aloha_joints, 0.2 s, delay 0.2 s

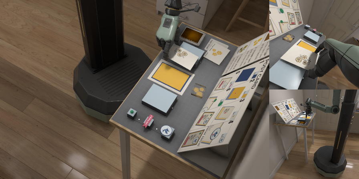R joints -27 -11 120 -40 -98 87, 455 41 885, 19 5 -98, 41 -91 3, 55, tips 20 5 149, 20 106 150, 8 54 76, -13 52 68. Torso joints 718. Base. Camera 1178 -663 2079, -45 31 -84, 56 83 1
[-0.469, -0.189, 2.098, -0.690, -1.706, 1.513, 0.48, 0.020, 0.005, 0.149, 0.020, 0.106, 0.150, 0.008, 0.054, 0.076, -0.013, 0.052, 0.068, 0.718, 0.000, 0.000, 0.000]

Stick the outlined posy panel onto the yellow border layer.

[-0.242, -0.188, 2.077, -0.635, -1.555, 1.358, 0.35, 0.019, 0.014, 0.149, 0.020, 0.098, 0.150, 0.008, 0.053, 0.076, -0.013, 0.052, 0.068, 0.717, 0.000, 0.000, 0.000]
